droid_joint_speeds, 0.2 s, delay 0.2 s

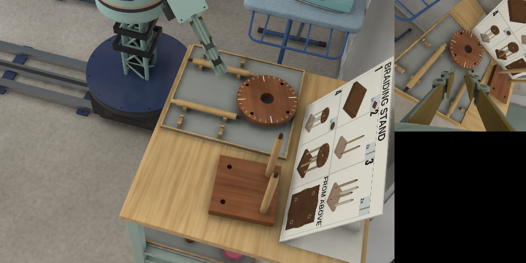R joints -34 34 144 141 33 -50, 467 441 128, 18 54 -82, 79 42 44, 32. Torso joints 156. Camera 1318 610 1092, -54 -14 -83, -29 96 3

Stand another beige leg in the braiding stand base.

[-0.03, -0.06, 0.00, -0.48, -0.26, 1.11, 0.82, 0.000]
